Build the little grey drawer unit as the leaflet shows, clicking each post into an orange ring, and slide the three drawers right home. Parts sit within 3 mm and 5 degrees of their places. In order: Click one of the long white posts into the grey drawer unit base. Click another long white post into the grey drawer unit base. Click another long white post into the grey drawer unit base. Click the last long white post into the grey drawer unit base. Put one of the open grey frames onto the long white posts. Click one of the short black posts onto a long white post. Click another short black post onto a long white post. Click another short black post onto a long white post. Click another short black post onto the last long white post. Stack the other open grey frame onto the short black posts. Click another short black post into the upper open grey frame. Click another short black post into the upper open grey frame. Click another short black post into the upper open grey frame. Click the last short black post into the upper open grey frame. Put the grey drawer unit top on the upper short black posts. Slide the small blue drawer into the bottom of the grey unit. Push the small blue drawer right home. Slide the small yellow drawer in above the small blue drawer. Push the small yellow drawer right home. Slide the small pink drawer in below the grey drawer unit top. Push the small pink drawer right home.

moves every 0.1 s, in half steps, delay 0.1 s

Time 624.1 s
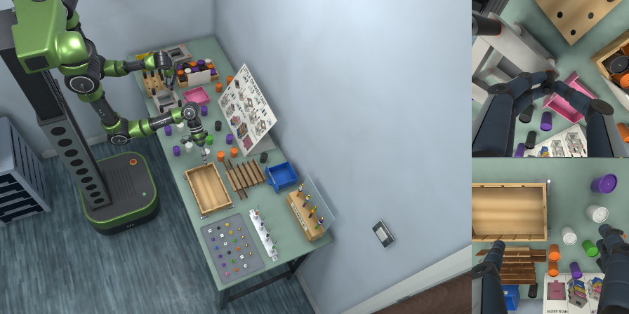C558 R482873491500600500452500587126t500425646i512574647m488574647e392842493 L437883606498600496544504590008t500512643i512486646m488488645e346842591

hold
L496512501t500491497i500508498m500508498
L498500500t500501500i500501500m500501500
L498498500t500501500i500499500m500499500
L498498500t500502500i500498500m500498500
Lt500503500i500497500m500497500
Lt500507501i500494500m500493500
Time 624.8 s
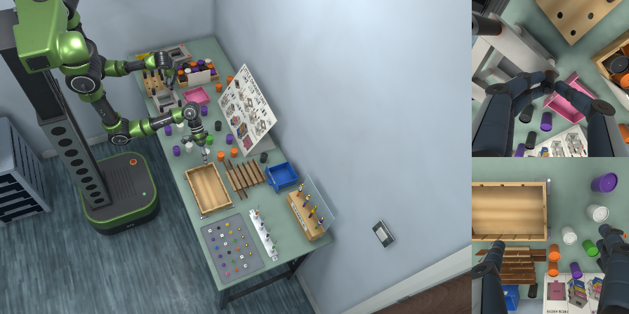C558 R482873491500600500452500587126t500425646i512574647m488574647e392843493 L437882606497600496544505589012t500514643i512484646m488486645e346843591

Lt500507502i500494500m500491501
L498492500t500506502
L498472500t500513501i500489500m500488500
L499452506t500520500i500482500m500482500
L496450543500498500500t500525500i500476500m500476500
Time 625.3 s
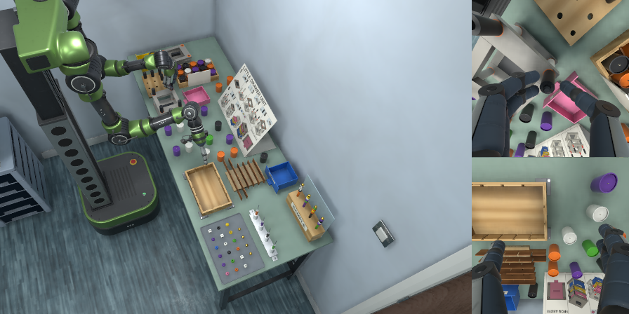C558 R482873491500600500452500587126t500425646i512574647m488574647e392842493 L437881606497600496544505589032t500524645i512475646m488475646e346843591

L495464584500496500500t500527500i500473500m500473500
L494488618500492500500t500527500i500473500m500472500
L492508635500490500500t500527500i500473500m500473500
L491522643502490500500t500526496i500474496m500474496
L492530645502490500500
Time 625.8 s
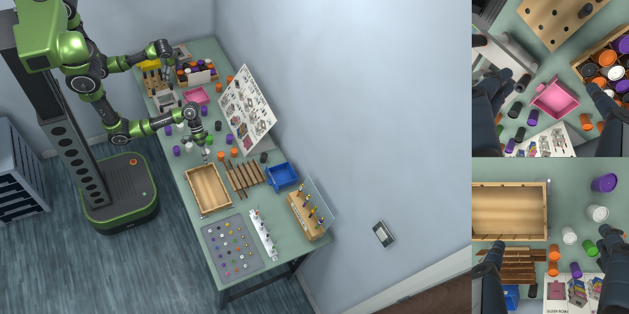C558 R482873491500600500452499587126t500425646i512574647m488574647e392842493 L437875619497600496542505591103t500561646i512440647m488440647e349842594

L492532645502490500500i500492496
L491534643502484500500
L491534643504466499500t500501499m500499499
L491534643504446499500
L491532643506430499500
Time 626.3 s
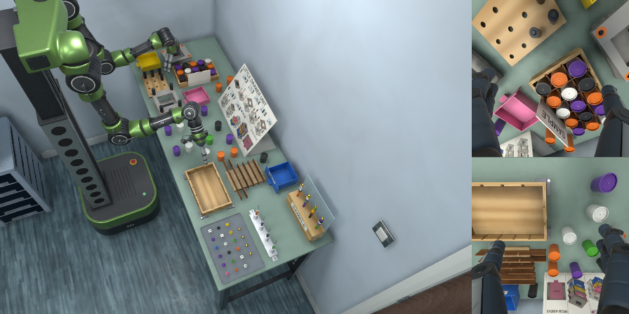C558 R482873491500600500452500587126t500425646i512574647m488574647e392842493 L435882652497600496531505595126t500582642i512420643m488419643e354841601

L491532643506422499500
L491532639506420499500
L492530631506420499500
L492530621506426501500
L494530606504436501500
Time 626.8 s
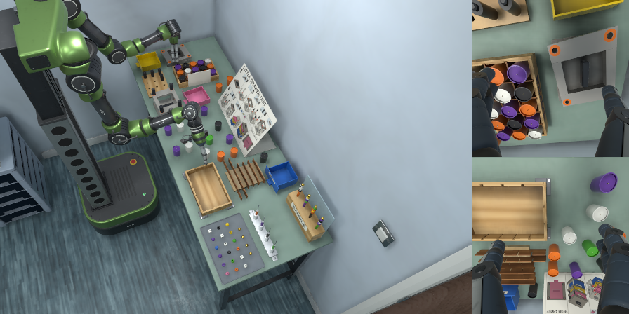C558 R482873492500600500452500587126t500425646i512574647m488574647e392842493 L434889681499600497479503598126t500582641i512419642m488419643e367834615

L494534580504458499500
L496536551502478500500
L496528525502492500500
hold
hold
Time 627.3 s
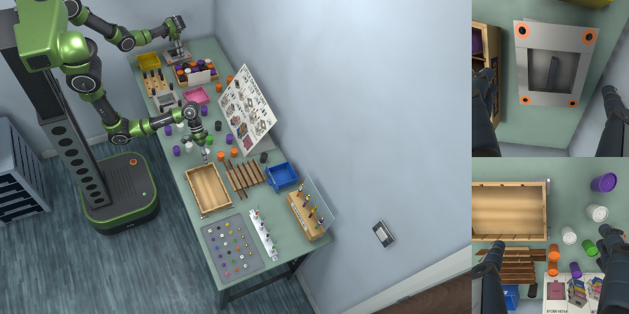C558 R482873492500600500452500587126t500425646i512574647m488574647e392842493 L433897697499600499451501587126t500582641i512419642m488419643e377825627

hold
hold
hold
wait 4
L500514498
L500528498
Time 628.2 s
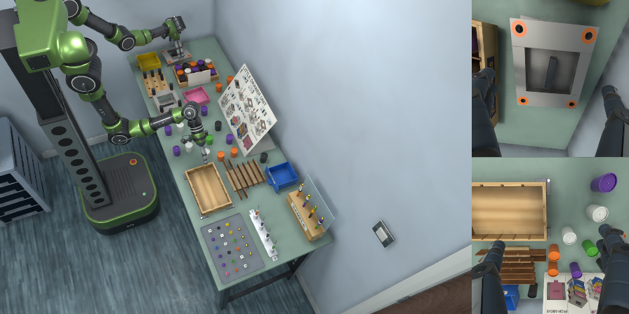C558 R482873492500600500452500587126t500425646i512574647m488574647e392842493 L433897697500600499451501587126t500582641i512419642m488419643e377825627

L500542498502500500500
L498546498
L498546498
L498540498t500496502i500503502m500505503
L497528496t500488504i500511504m500513504
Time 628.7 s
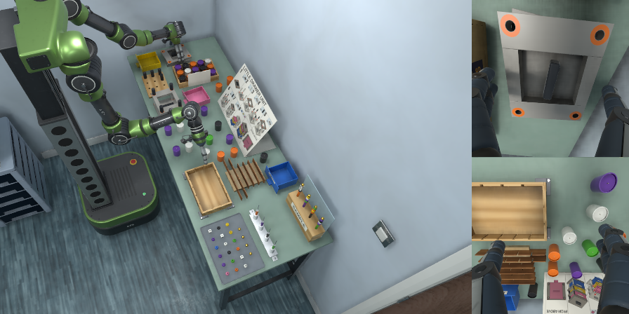C558 R482873492500600500452500587126t500425646i512574647m488574647e392842493 L433906697499600500451500587126t500582641i512419642m488419643e379823629

L498516498m500513504
Lt500492502i500509502m500510501
Lt500498501i500505501m500501501
Lt500480505i500514504m500514504
Lt500460506i500528506m500529506
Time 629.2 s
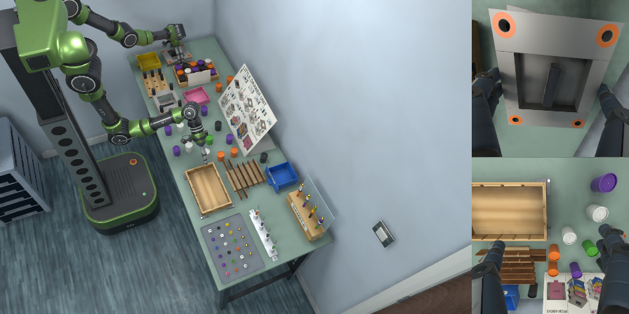C558 R482873492500600500452500587126t500425646i512574647m488574647e392842493 L433909697500600500451500587126t500574644i512429646m488428646e380822630

Lt500445502i500540505m500542504
Li500541504
L497488496500500498500t500448501i500542504m500543504
L497464496
L498430490i500543504
L498398472
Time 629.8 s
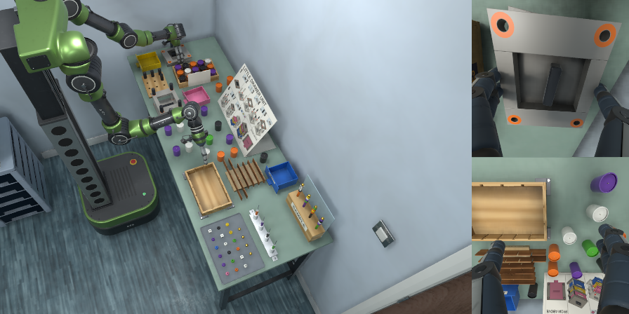C558 R482873492500600500452500587126t500425646i512574647m488574647e392842493 L433908697500600500451500587124t500570645i512429646m488429646e379823629

L495390442500502500500
L494398410500506500500
L494418384500510500500
L496438367498514500500
L497452359498514502500
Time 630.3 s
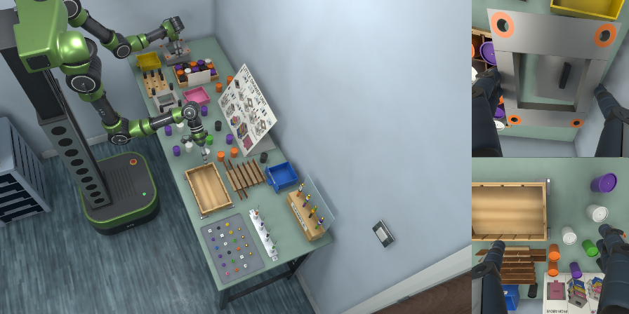C558 R482873492500600500452500587126t500425646i512574647m488574647e392842493 L433888685501600501453500588124t500570645i512429646m488429646e371832618

L496462355498514502500
L496466353498512500500
L494468353498512500500
L494470355498518500500
L495472361500530500500
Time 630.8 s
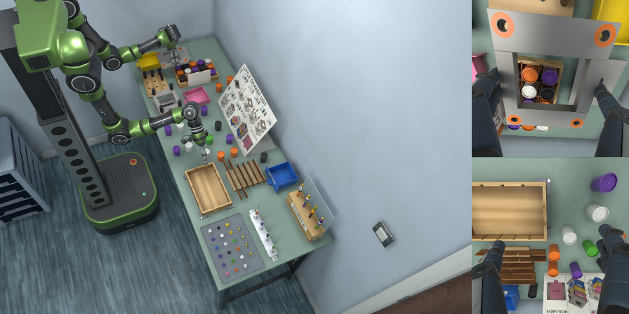C558 R482873492500600500452500587126t500425646i512574647m488574647e392842493 L433880656500600501462500592124t500570645i512429646m488429646e362838604

L496474369500548500500
L496474379498564500500
L495476385498576502500
L495476387498580500500
L495476387498582500500
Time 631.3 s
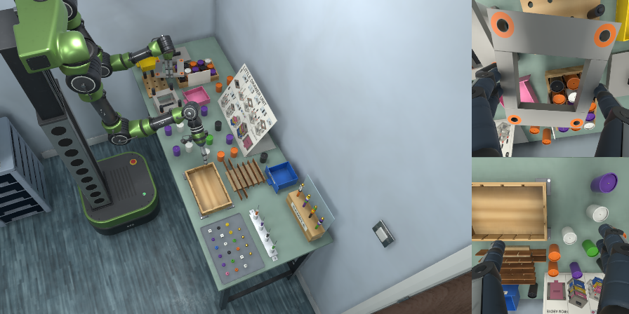C558 R482873491500600500452500587126t500425646i512574647m488574647e392842493 L432874629500600500495500600124t500570645i512429646m488429646e351842595

L495476389498582500500
L496476391500584500500
L496478393500584500500
L497480397498584500500
L496484406498582498500
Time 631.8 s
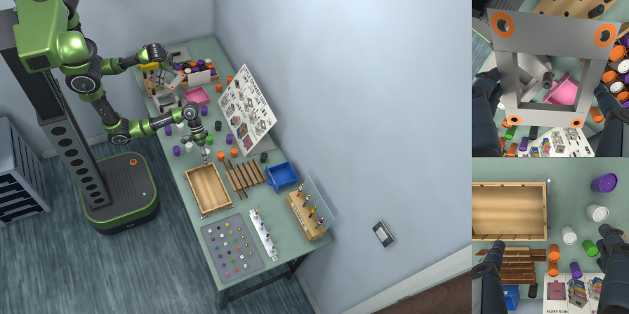C558 R482873491500600500452500587126t500425646i512574647m488574647e392842493 L432870607500600501552500585124t500570645i512429646m488429646e342843591

L495492412498578498500
L495500416498568498500
L497514426498550500500
L498530446498530500500
L497534468
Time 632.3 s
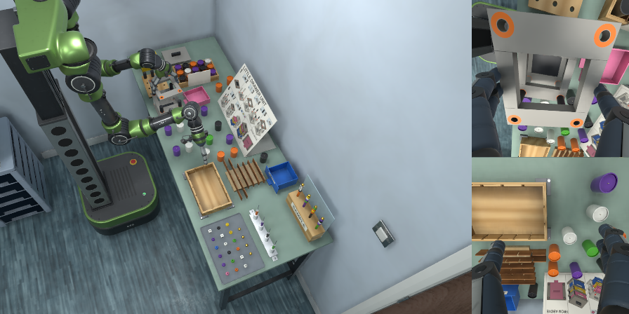C558 R482873491500600500452500587126t500425646i512574647m488574647e392842493 L432869588500600500588500548124t500570645i512429646m488429646e336843591

L498524486t500449501m500544504
hold
hold
hold
hold
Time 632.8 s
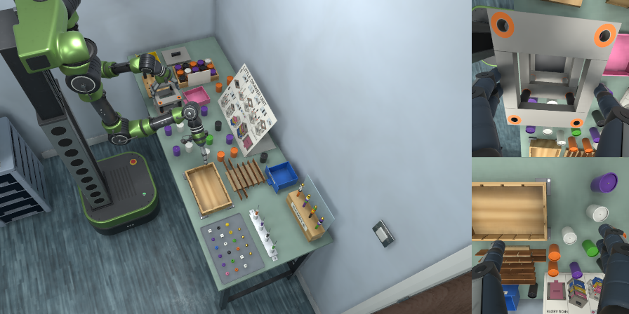C558 R482873491500600500452500587126t500425646i512574647m488574647e392842493 L432873584500600499590501543124t500570645i512429646m488429646e335843591

hold
hold
L496498503
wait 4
L500500500502498498500
L500502502
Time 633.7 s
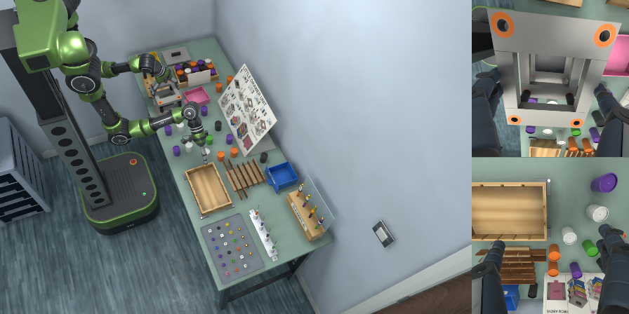C558 R482873491500600500452500587126t500425646i512574647m488574647e392842493 L432873585500600499590501543124t500570645i512429646m488429646e335843591

L500508502
L498512502502500500500
L498516500
L498516500
L498514498
